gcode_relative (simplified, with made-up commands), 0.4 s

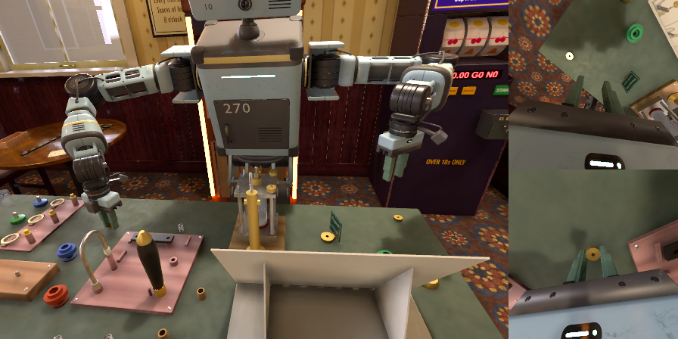R 400 -446 785, -1 0 -100, 26 97 0, 25. L 344 420 961, 0 0 -100, 54 -84 0, 34. Base. Camera 1042 137 1346, -87 -13 -47, -12 99 -5

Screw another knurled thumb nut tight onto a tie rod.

T1 G91 G1 X3.3 Y50.3 Z46.1 A-0.4 B-0.3 C6.6 S0.0
